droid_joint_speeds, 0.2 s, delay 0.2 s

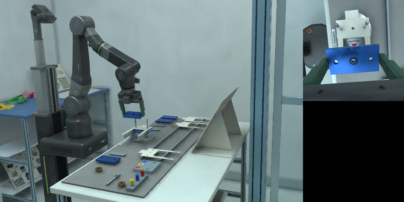R joints 3 17 102 18 63 79, 419 -17 174, 0 28 -96, 100 0 0, 100. Torso joints 468. Base. Camera 1189 -1470 585, -41 89 -21, 91 41 -4

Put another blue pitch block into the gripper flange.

[-0.70, 0.09, 0.09, -0.61, -0.11, 0.99, 0.18, 0.000, 0.000, 0.000, 0.00]
